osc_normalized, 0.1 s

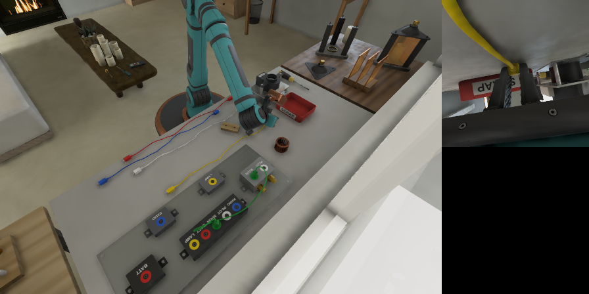R 614 -33 815, -3 82 -57, -100 -4 0, 13. Camera 952 -745 1533, -43 45 -78, 74 67 -1

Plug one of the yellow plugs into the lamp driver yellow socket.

[-0.001, -0.001, 0.038, -0.018, -0.019, 0.000, 1.00]
